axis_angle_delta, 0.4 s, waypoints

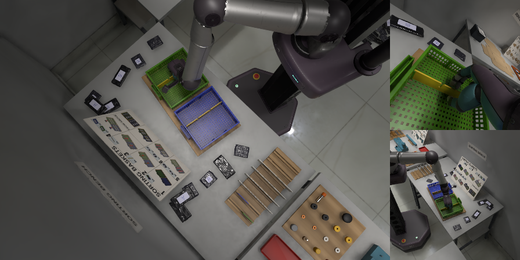R 484 -236 810, 1 -7 -100, 5 -100 7, 24, tips 15 27 124, 24 66 126, 6 67 125, -10 40 66, -21 39 59. Base. Camera 607 217 1972, -7 -15 -99, -89 45 0

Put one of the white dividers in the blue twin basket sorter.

position: -0.7 2.2 4.0; rotation: 0.01 0.01 1.00 3.8; gripper: 2.4; thumb: 0.0 0.0 0.0; index: 0.0 0.1 0.0; middle: 0.0 0.1 0.0; ring: 0.0 0.0 0.0; little: 0.0 0.0 -0.1
base: 0.0 0.0 0.0
